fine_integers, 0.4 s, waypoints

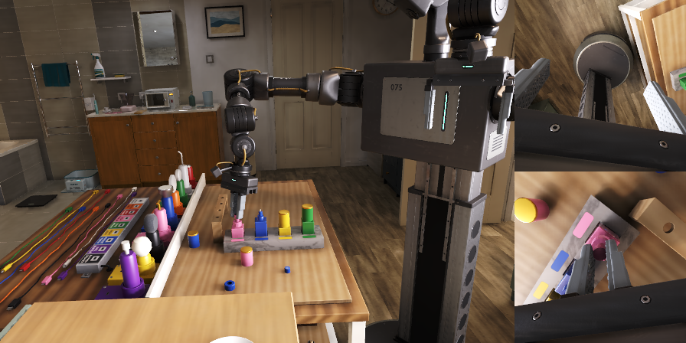R 509 -345 117, 20 3 -98, 15 -99 0, 15. L 376 222 433, 1 0 -100, 23 -97 0, 110. Base. Camera 1113 509 580, -60 -74 -30, -77 64 -5
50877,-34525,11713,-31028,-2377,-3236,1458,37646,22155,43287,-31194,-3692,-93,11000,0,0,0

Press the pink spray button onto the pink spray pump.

50900,-34539,11440,-31070,-2375,-3116,0,37984,22018,43255,-31177,-3691,-48,11000,1,0,7
